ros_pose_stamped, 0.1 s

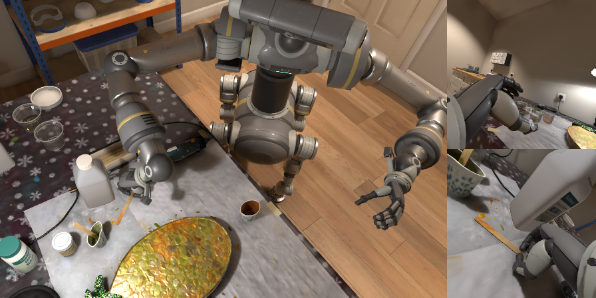R 688 -394 -3, 0 0 -100, -15 -99 0, 1, tips 14 29 91, 15 47 91, 5 37 62, -8 34 56, -18 33 50. L 719 232 184, 48 -83 -28, -81 -30 -50, 61, tips 13 -2 104, 18 -76 105, 3 -76 105, -10 -77 102, -23 -77 91. Camera 1160 -111 911, -61 -4 -79, -15 99 7
right_pose: {position: {x: 0.6883, y: -0.3943, z: -0.0026}, orientation: {x: 0.997, y: -0.074, z: 0.001, w: 0.001}}
right_gripper: {position: 0.0006}
right_thumb: {thumb_x: 0.0145, thumb_y: 0.0287, thumb_z: 0.0905}
right_index: {index_x: 0.0155, index_y: 0.0472, index_z: 0.0914}
right_middle: {middle_x: 0.0053, middle_y: 0.0366, middle_z: 0.0624}
right_ring: {ring_x: -0.0085, ring_y: 0.0339, ring_z: 0.0555}
right_little: {little_x: -0.0181, little_y: 0.0326, little_z: 0.0495}
left_pose: {position: {x: 0.7187, y: 0.2318, z: 0.1840}, orientation: {x: 0.559, y: -0.572, z: 0.582, w: 0.145}}
left_gripper: {position: 0.0613}
left_thumb: {thumb_x: 0.0126, thumb_y: -0.0023, thumb_z: 0.1042}
left_index: {index_x: 0.0178, index_y: -0.0763, index_z: 0.1053}
left_middle: {middle_x: 0.0035, middle_y: -0.0761, middle_z: 0.1052}
left_ring: {ring_x: -0.0105, ring_y: -0.0767, ring_z: 0.1021}
left_little: {little_x: -0.0228, little_y: -0.0772, little_z: 0.0909}

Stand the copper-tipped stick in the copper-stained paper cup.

right_pose: {position: {x: 0.6881, y: -0.3936, z: -0.0052}, orientation: {x: 0.997, y: -0.073, z: -0.001, w: 0.000}}
right_gripper: {position: 0.0003}
right_thumb: {thumb_x: 0.0155, thumb_y: 0.0347, thumb_z: 0.0875}
right_index: {index_x: 0.0165, index_y: 0.0412, index_z: 0.0884}
right_middle: {middle_x: 0.0053, middle_y: 0.0366, middle_z: 0.0594}
right_ring: {ring_x: -0.0085, ring_y: 0.0340, ring_z: 0.0535}
right_little: {little_x: -0.0171, little_y: 0.0326, little_z: 0.0475}
left_pose: {position: {x: 0.7193, y: 0.2317, z: 0.1839}, orientation: {x: 0.559, y: -0.572, z: 0.582, w: 0.145}}
left_gripper: {position: 0.0617}
left_thumb: {thumb_x: 0.0126, thumb_y: -0.0025, thumb_z: 0.1042}
left_index: {index_x: 0.0178, index_y: -0.0765, index_z: 0.1053}
left_middle: {middle_x: 0.0035, middle_y: -0.0763, middle_z: 0.1052}
left_ring: {ring_x: -0.0104, ring_y: -0.0769, ring_z: 0.1021}
left_little: {little_x: -0.0231, little_y: -0.0784, little_z: 0.0905}
